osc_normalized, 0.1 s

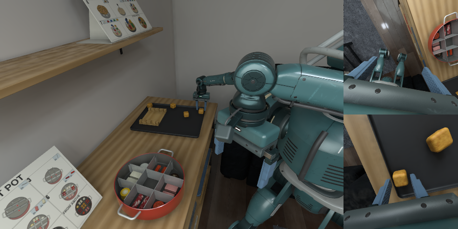R -98 -770 45, 0 0 -100, 63 -77 0, 46. L 413 -52 402, 0 0 -100, 0 -100 0, 110. Base. Camera 690 134 725, -44 -73 -52, -84 54 -6

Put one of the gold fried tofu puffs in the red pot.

[0.000, 0.000, 0.000, -0.007, 0.002, -0.007, 0.17, 0.000, 0.000, 0.000, 0.000, 0.000, 0.000, -1.00, 0.000, 0.000, 0.000]
